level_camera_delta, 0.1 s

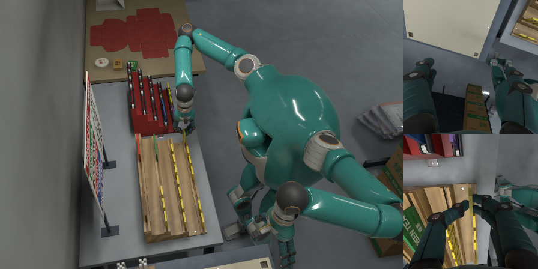R -34 1198 1053, -1 100 2, 98 1 19, 0, tips 0 -9 145, 12 8 146, -12 8 146. L 229 928 419, 0 100 0, -43 0 91, 126, tips 0 75 145, 12 -74 147, -12 -74 147. Base. Camera 2083, 3 76 65, 100 -4 0

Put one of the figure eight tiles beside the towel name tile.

R480480540500500500499t500515492i500488495m500488494 L500500500 B500500500
